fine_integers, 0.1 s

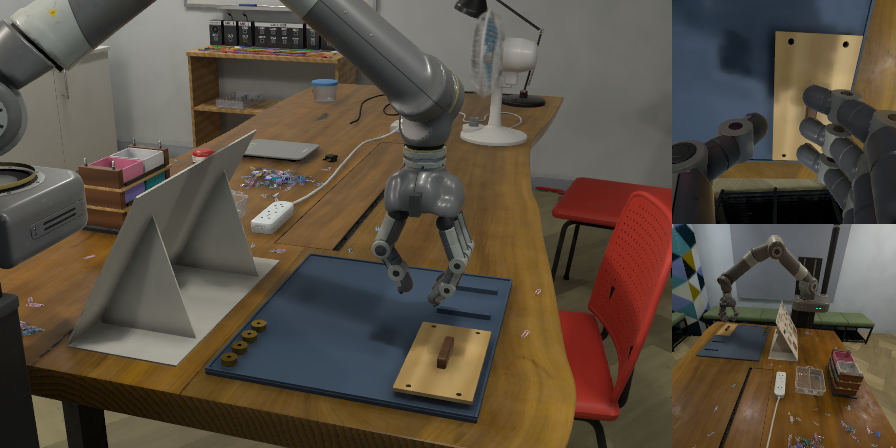R 256 -582 132, -1 -3 -100, 1 -100 3, 28, tips 0 -27 176, 30 25 178, 0 24 178, -30 24 178. Base. Camera -765 -787 609, 89 30 -35, 32 -95 0
25615,-58242,13236,31140,125,-84,2785,0,-2671,17604,3034,2461,17848,0,2443,17830,-3034,2424,17823,0,0,0

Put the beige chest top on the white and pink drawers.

24028,-61695,10868,31052,130,-50,2777,0,-2684,17599,3034,2472,17843,0,2454,17825,-3034,2439,17821,3,4,-1
